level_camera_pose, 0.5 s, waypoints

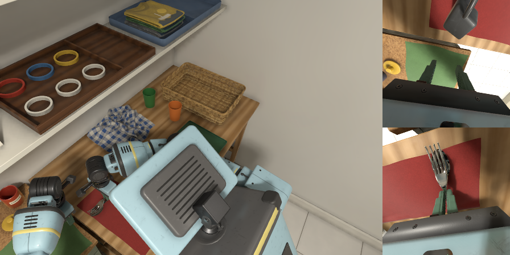R -284 1025 518, 1 100 -1, -84 1 54, 6. L -387 938 387, -1 100 0, 83 0 -56, 48. Base. Camera 1867, 5 74 67, 100 -7 0
R429756379501600499416501554006 L403734347499600500583500444048 B500500500

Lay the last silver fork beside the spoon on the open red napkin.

R429759379501600499416501554000
